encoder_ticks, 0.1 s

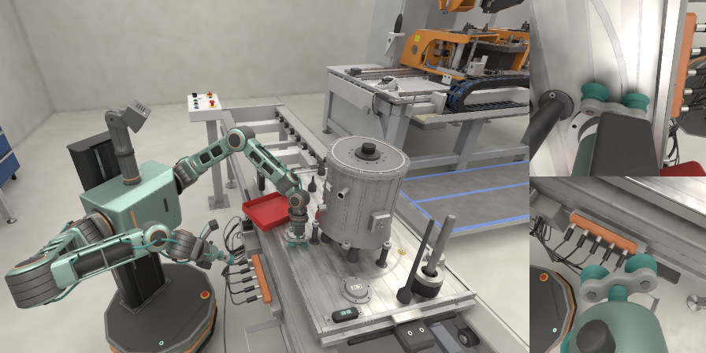R joints 122 39 77 112 42 -17 90, 530 -47 115, 25 65 -72, 96 -12 23, 40. L joints 133 12 7 81 -7 -42 -60, 666 227 3, 18 -30 -94, -87 -50 -1, 40. Torso joints 444. Camera 994 -561 830, -45 73 -51, 86 52 -1
3434,2488,2924,3321,2521,1860,3074,40,3556,2182,2126,2974,1965,1568,1364,40,444

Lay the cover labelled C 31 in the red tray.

3408,2430,2924,3271,2500,1859,3082,40,3551,2187,2116,2968,1943,1550,1324,40,444
